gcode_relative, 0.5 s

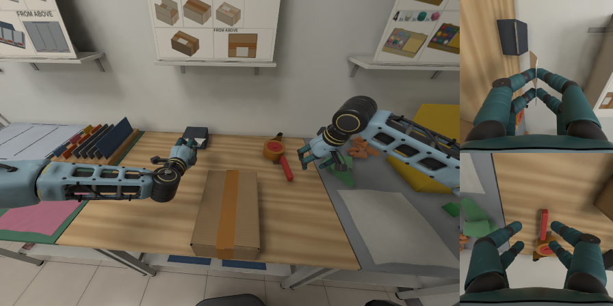R 478 -330 172, 25 -4 -97, 4 100 -3, 42, tips 19 -29 130, 19 29 131, -19 29 131, -19 -29 131. L 591 95 189, 96 -16 -24, 23 -4 97, 0, tips 19 6 131, 19 -5 131, -19 -5 130, -19 6 130. Base. Head -6 43. Camera 136 -9 563, 73 -7 -68, -10 -100 0

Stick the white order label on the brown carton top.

T1 G91 G1 X-40.3 Y-6.1 Z12.4 A-0.6 B-4.5 C0.2 S42.2
T2 G91 G1 X-44.3 Y-18.5 Z8.2 A0.3 B2.5 C0.0 S0.0
